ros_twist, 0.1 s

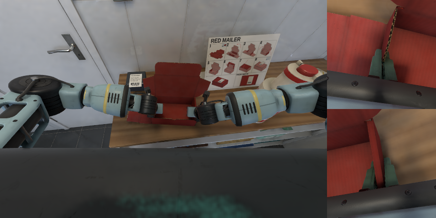R 481 -172 25, 57 -3 -82, -4 -100 1, 13. L 490 58 20, 45 -2 -89, -6 -100 -1, 2. Base. Head 0 57. Camera 155 0 553, 54 0 -84, 0 -100 0

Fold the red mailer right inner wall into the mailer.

right_twist: {linear: {x: -0.002, y: 0.000, z: -0.021}, angular: {x: 0.00, y: 0.00, z: 0.00}}
right_gripper: {position: 0.013}
left_twist: {linear: {x: 0.000, y: 0.000, z: 0.000}, angular: {x: 0.00, y: 0.00, z: 0.00}}
left_gripper: {position: 0.000}
cmd_vel: {linear: {x: 0.000, y: 0.000}, angular: {z: 0.00}}
head: {pan: 0.00, tilt: 0.00}
